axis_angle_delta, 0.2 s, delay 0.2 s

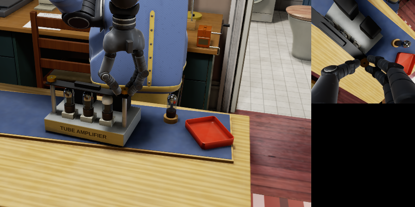R 684 -24 191, 0 1 -100, -39 92 1, 14, tips 0 -19 176, 15 20 178, -15 16 178. Camera 1725 33 725, -87 3 -49, 1 100 5

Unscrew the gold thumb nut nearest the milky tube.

position: -0.1 0.0 0.1; rotation: 0.00 -0.01 1.00 45.9; gripper: 0.0; thumb: 0.0 1.1 -0.4; index: 0.0 -1.3 -0.4; middle: 0.0 -0.9 -0.3
